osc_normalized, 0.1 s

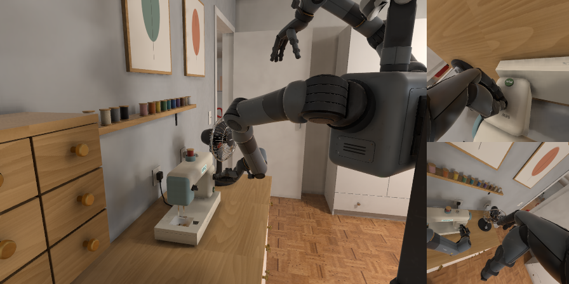R 439 -7 681, 0 0 -100, 100 0 0, 96, tips 17 -13 122, 29 106 124, 6 107 125, -18 107 121. L 687 139 150, 58 80 -14, -48 47 74, 4, tips 18 -35 123, 24 -58 125, 6 -54 124, -13 -42 57. Camera -319 765 585, 84 -50 -22, -51 -86 -1

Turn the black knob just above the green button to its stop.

[0.000, 0.000, 0.000, 0.000, 0.000, 0.000, -1.00, 0.000, 0.000, 0.000, 0.000, 0.000, 0.000, 0.000, 0.000, 0.000, 0.000, 0.000, 0.000, 0.000, -0.001, 0.003, -0.001, 0.003, 0.006, 1.00, 0.000, 0.000, 0.000, 0.000, 0.000, 0.000, 0.000, -0.007, 0.002, -0.001, -0.011, -0.009]
